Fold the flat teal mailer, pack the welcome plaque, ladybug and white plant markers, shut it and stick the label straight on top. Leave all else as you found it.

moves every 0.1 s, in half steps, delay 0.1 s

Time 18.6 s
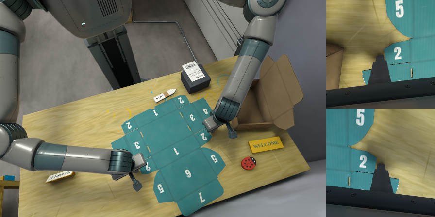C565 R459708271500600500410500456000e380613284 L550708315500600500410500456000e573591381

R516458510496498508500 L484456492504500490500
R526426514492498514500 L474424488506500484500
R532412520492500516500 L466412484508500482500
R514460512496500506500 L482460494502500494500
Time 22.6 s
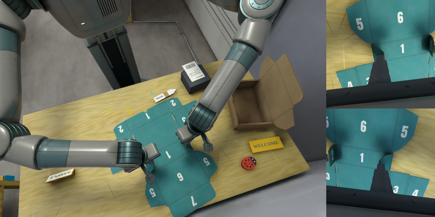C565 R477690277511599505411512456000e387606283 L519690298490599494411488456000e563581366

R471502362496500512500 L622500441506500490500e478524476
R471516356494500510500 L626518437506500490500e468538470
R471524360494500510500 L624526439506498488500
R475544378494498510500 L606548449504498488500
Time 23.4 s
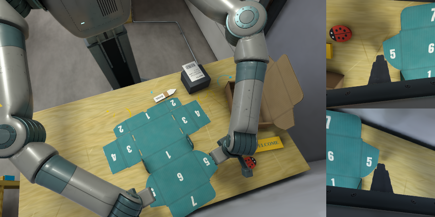C565 R470697240501600502411502454000e401606285 L551697281499600500411499454000e554593359

R502558502 L498554498
R504538508 L492536498
R514520512 L482520496
R516498512496500502500 L480496494500500496500
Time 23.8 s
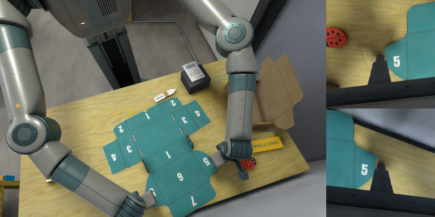C565 R470708238500600501411501454000e406612288 L552707280500600500411500454000e549601357

R516476512496500506500 L482474494502500494500e480484478
R516452512494500512500 L482450492506500488500
R528422518490500518500 L472422488510500482500
R522438514 L474440492
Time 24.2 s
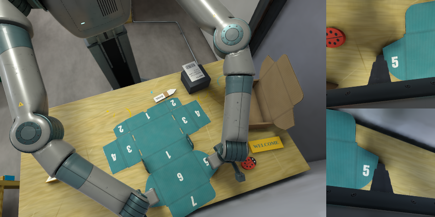C565 R471706239496600499411496455000e408611289 L551706279503600502411504454000e547599355

R502492504500500498500 L496492502500500500500
R478542492508500482500 L518542514492500516500
R468564486514500474500 L530564520486500526500
R480548492516500470500 L518548512484500530500
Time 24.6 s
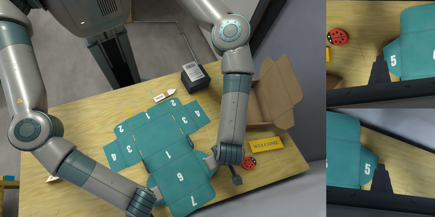C565 R472702239493600497411493455000e410608288 L549702279507600504411508455000e546596353

R500518504516500468500 L498518502482500532500
R518492514518500464500 L478492494480500536500
R526478520520500460500 L470476490478500540500e530520532
R530472520518500462500 L466470486478500542500
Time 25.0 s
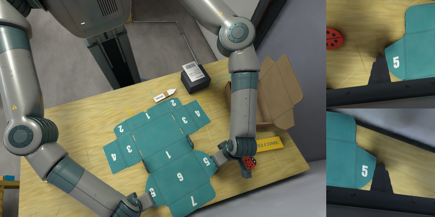C565 R471708239510599506412512455000e402613288 L550707279490599495411488455000e552603360

R540470524514500470500 L456464480478500542500
R554466532512500476500 L448468476482500534500
R574458542512500476500 L444482474486500524500
R588466551512500478500 L452494480
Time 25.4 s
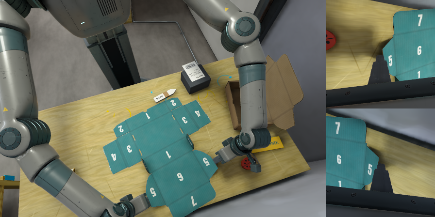C565 R475703241527595514415530457000e396615287 L547702277469594484417465457000e558605366

R586482546 L478488492
R580510546500500498500 L480482496500500498500
R564534538492500514500 L478476494504500490500
R544544528486500524500 L462480484508500486500
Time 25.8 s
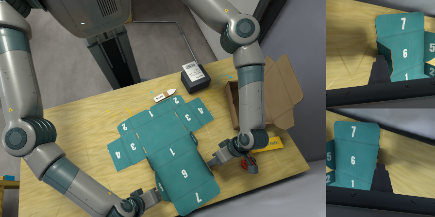C565 R488700247535592518418540458000e401616288 L541701275464591481419460458000e558606366

R526544518482500532500 L442492474508500486500
R510536510484500530500 L432512468508500486500
R502520506488500524500 L434534468510500480500
R498506504492500514500 L446542474512500478500e406514433
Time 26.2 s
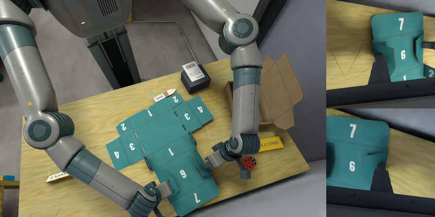C565 R494707250522597511414525456000e414615293 L535700272471594485416467457000e553603361

L464542484512500476500
L482530492510500480500
L492516498
hold
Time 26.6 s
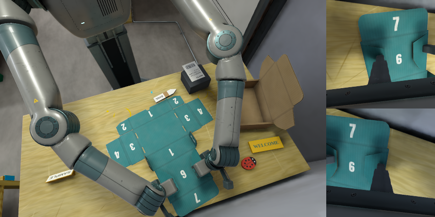C565 R494707250516598508412518455000e418614294 L528706268482598491413480455000e541604352

hold
hold
R492460502500500502500 L502464504500500498500
R484418500498500504500 L508420510502500496500
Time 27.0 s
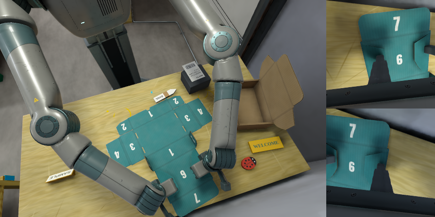C565 R494707250516598508412518455000e418614294 L528706268485598492412483455000e540604351

R470378504496500506500 L514380526502500494500e560404520
R454370518496500508500 L514370550502500494500
R432398548496500508500 L505402590504500494500
R414438574498500508500 L495442620504500494500
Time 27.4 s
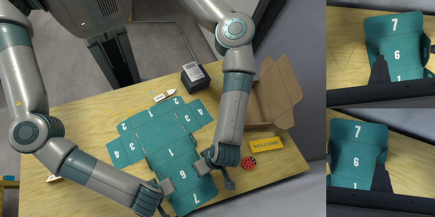C565 R491693250514599506412515455000e408606287 L530692270487599493412485455000e548591354

R401476593498500506500 L489478640506500494500e578440570
R395498603500500506500 L485496648504500494500
R393506605498500506500 L483506652504500494500
R391510607500500506500 L481508654504500496500
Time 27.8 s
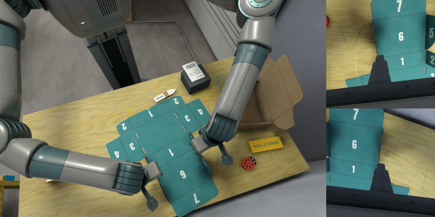C565 R478685263510599504411511455000e389601282 L529685289491599494412489455000e562579365

R393512609500500508500e434506496 L481510654506500496500e550476566
R393512609500500508500e414510502 L481510654506500496500e546484564
R393510609498500508500 L481510654506500494500e548506570
R391510609498500506500 L483510654
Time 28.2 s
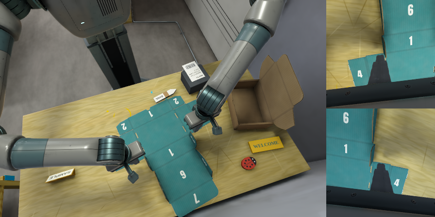C565 R462687280507600503411507455000e374601281 L527687313494600496411493454000e571574377

R395510609498500506500 L483508654504500494500
R395512609498500506500 L483510652504500494500
R397516607500500508500 L481512650504500494500e538538578
R401524603500500506500 L481522644504500494500
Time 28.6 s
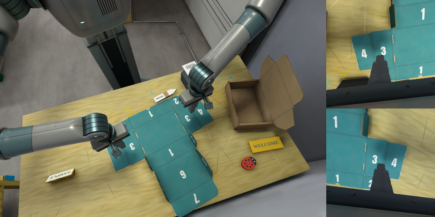C565 R445689297504600501411504455000e360603283 L525688337497600498411496454000e579576389

R419554588500500506500 L481550620504500496500
R442580568 L483578590
R470590542 L488592554
R486584522 L490586526e490572500
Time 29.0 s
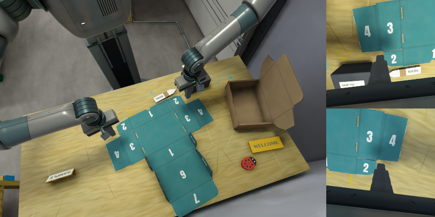C565 R432695311501600500411501455000e352609286 L522695357500600499411499454000e583585399

R498564508 L494566508e490560500
R502548506 L492548502e492552504
R510528508 L486528498e492538498
R516510512 L480510494500500498500
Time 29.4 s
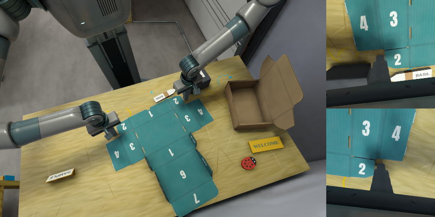C565 R431707314500600500411500455000e353616288 L521707360500600500411500454000e582595399

R518484512498498504500 L482482492502500496500
R520460512496498508500 L484458490504500492500
R528428514492500514500 L476426486508500486500
R534414518490500516500 L466414484508502482500
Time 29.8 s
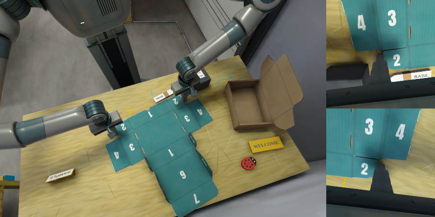C565 R432707315497600499411497454000e357617288 L519707359503600502411503454000e580597397

R514462510496500506500 L484462496502500494500e486480466
R486526496504500490500e460502506 L512528508494500510500
R466568486512500478500 L532570518488500522500
R468570486516500470500 L530570518486500528500
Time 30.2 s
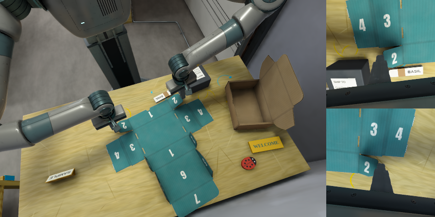C565 R434699315492600496411491455000e364614285 L517699358509600504411510455000e578593391

R488538496516500468500 L508538508484500532500
R510506508516500466500 L486506496482500534500
R524482516518500462500 L472480488480500538500
R532468518520500460500 L468468484478500538500
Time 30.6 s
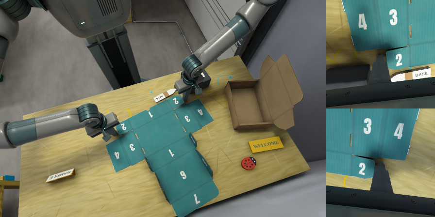C565 R431708314508600504411509455000e348615289 L520708360492600496411491455000e584597406

R538460522522500458500 L464464482482500532500
R550454528520500458500 L448460474486500526500
R558464530516500468500 L424452462486500524500e496496484
R558480532 L400448447486500526500
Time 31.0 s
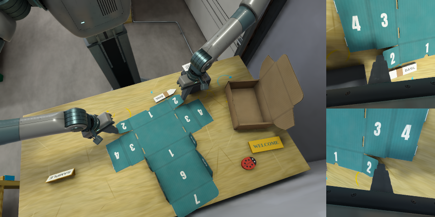C565 R435702316528595514415532457000e336613293 L516702358475596487414472456000e587595416

R534484516504500492500 L398468447
R516480510 L398496449496500508500
R516474510496500504500 L412532459504500494500
R530476518494500512500 L432554468510500480500
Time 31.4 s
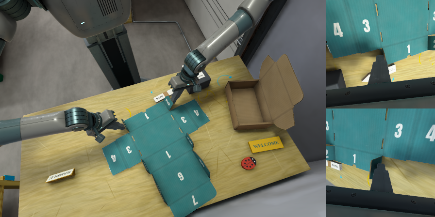C565 R443699320536591519419541458000e338615293 L501697350465592482418461458000e585598408

R556488532492500514500 L458558480514500472500e439542384
R576508540492500514500 L478550490514500468500e441528394
R580532542490500518500 L492532498512500474500
R570552538488500522500 L498514502508500482500
